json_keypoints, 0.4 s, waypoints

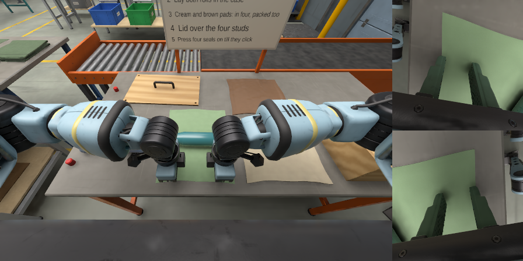R 367 -75 17, -2 -1 -100, -100 0 2, 34. L 368 76 18, 0 -1 -100, 100 0 0, 33. Base. Head 0 53. Camera 197 0 478, 60 0 -80, 0 -100 0
{"right": {"points": [369.1, -74.0, 137.3, 393.7, -75.3, 16.8, 340.0, -75.2, 17.8]}, "left": {"points": [368.4, 76.7, 137.9, 394.7, 75.7, 17.8, 341.6, 75.6, 17.9]}, "base": [0.0, 0.0, 0.000], "head": [0.001, 0.925]}

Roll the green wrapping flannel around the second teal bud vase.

{"right": {"points": [368.9, -74.0, 133.0, 393.7, -75.2, 12.6, 340.0, -75.1, 13.5]}, "left": {"points": [368.6, 76.7, 133.8, 395.1, 75.7, 13.8, 342.0, 75.6, 13.8]}, "base": [0.0, 0.2, 0.000]}
